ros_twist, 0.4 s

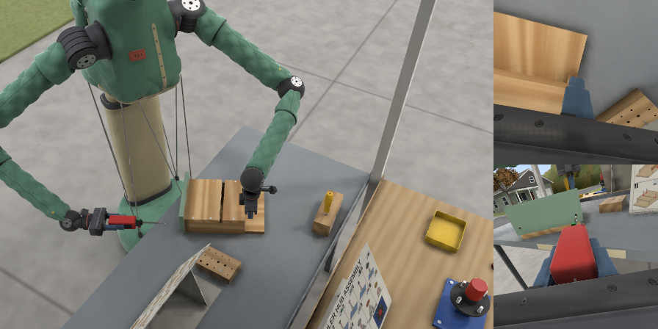R 495 -362 47, 59 80 -1, 80 -59 0, 42. L 804 52 112, -1 0 -100, 80 -60 -1, 0. Base. Camera 1763 -688 1612, -57 42 -71, 58 81 2

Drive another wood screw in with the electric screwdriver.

right_twist: {linear: {x: 0.012, y: 0.018, z: -0.004}, angular: {x: 0.00, y: 0.00, z: 0.00}}
right_gripper: {position: 0.032}
left_twist: {linear: {x: -0.001, y: 0.000, z: 0.001}, angular: {x: 0.00, y: 0.00, z: 0.00}}
left_gripper: {position: 0.000}
cmd_vel: {linear: {x: 0.000, y: 0.000}, angular: {z: 0.000}}
